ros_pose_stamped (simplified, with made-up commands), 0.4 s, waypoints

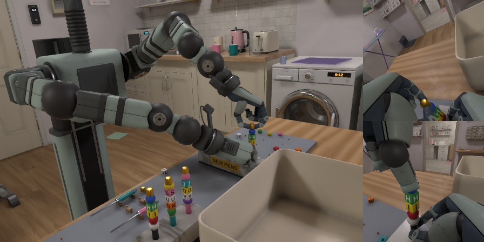R 664 92 67, -6 74 -67, 100 8 0, 1, tips 13 29 104, 13 48 106, 6 37 57, -8 35 50. L 665 103 140, 16 -19 -97, -75 -66 0, 2, tips 15 -28 90, 15 -47 91, 6 -37 56, -8 -34 50. Base. Camera 1002 -510 410, -66 68 -32, 74 67 -8
right_pose: {position: {x: 0.6635, y: 0.0920, z: 0.0672}, orientation: {x: -0.619, y: -0.670, z: -0.278, w: 0.299}}
right_gripper: {position: 0.0013}
right_thumb: {thumb_x: 0.0128, thumb_y: 0.0287, thumb_z: 0.1045}
right_index: {index_x: 0.0132, index_y: 0.0484, index_z: 0.1058}
right_middle: {middle_x: 0.0056, middle_y: 0.0367, middle_z: 0.0571}
right_ring: {ring_x: -0.0085, ring_y: 0.0346, ring_z: 0.0501}
left_pose: {position: {x: 0.6650, y: 0.1026, z: 0.1405}, orientation: {x: 0.903, y: -0.411, z: 0.113, w: 0.053}}
left_gripper: {position: 0.0015}
left_thumb: {thumb_x: 0.0147, thumb_y: -0.0281, thumb_z: 0.0898}
left_index: {index_x: 0.0153, index_y: -0.0475, index_z: 0.0914}
left_middle: {middle_x: 0.0056, middle_y: -0.0369, middle_z: 0.0561}
left_ring: {ring_x: -0.0084, ring_y: -0.0339, ring_z: 0.0502}
base: {forward: 0.0000, left: 0.0000, turn_left: 0.000}

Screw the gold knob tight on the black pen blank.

right_pose: {position: {x: 0.6633, y: 0.0928, z: 0.0670}, orientation: {x: -0.620, y: -0.672, z: -0.276, w: 0.295}}
right_gripper: {position: 0.0000}
right_thumb: {thumb_x: 0.0118, thumb_y: 0.0327, thumb_z: 0.1035}
right_index: {index_x: 0.0139, index_y: 0.0439, index_z: 0.1045}
right_middle: {middle_x: 0.0055, middle_y: 0.0367, middle_z: 0.0572}
right_ring: {ring_x: -0.0085, ring_y: 0.0346, ring_z: 0.0502}
left_pose: {position: {x: 0.6637, y: 0.1010, z: 0.1418}, orientation: {x: 0.679, y: -0.722, z: 0.085, w: 0.098}}
left_gripper: {position: 0.0000}
left_thumb: {thumb_x: 0.0157, thumb_y: -0.0371, thumb_z: 0.0857}
left_index: {index_x: 0.0175, index_y: -0.0393, index_z: 0.0870}
left_middle: {middle_x: 0.0056, middle_y: -0.0380, middle_z: 0.0529}
left_ring: {ring_x: -0.0084, ring_y: -0.0349, ring_z: 0.0472}
base: {forward: 0.0000, left: 0.0001, turn_left: 0.000}
